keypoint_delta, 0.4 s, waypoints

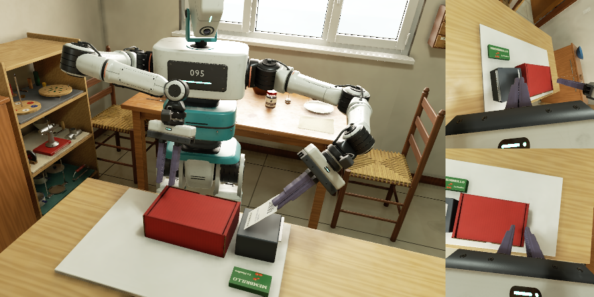R -135 581 843, -10 94 -32, -96 0 29, 27. L 176 563 734, -72 67 -18, -69 -70 17, 0. Base. Camera 733, 3 49 87, 100 -5 0

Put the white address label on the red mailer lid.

R500500500 L489462503503502499496496501 B500500500
